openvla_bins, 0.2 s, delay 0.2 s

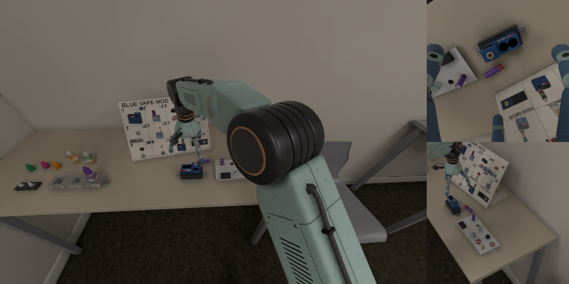R -94 25 656, 1 73 69, -61 -54 58, 142, tips 0 -80 148, 69 40 148, -69 40 147. Camera 1498, 0 -73 -69

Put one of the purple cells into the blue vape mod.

128 128 128 128 128 128 225 128 137 128 121 124 128 135 124 128
